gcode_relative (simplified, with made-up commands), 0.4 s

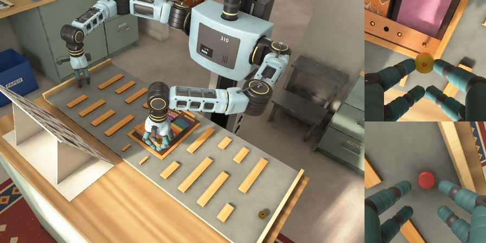R 486 -450 51, 0 0 -100, -43 -90 0, 31, tips 18 -24 131, 19 24 131, -19 24 131, -19 -24 131. L 560 75 83, 0 0 -100, -37 93 0, 18, tips 19 16 131, 19 -18 131, -19 -8 128, -19 8 128. Base. Camera 1045 509 862, -58 -40 -71, -62 78 6

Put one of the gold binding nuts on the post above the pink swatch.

T1 G91 G1 X-0.6 Y-0.3 Z-12.8 A0.0 B0.0 C0.0 S17.4
T1 M100 (thumb) 0.0 6.0 0.0
T1 M100 (index) 0.0 -6.4 1.1
T1 M100 (middle) 0.0 -6.4 1.1
T1 M100 (ring) 0.0 5.9 -0.1
T2 G91 G1 X0.7 Y-0.5 Z-2.0 A0.0 B0.0 C0.0 S2.6
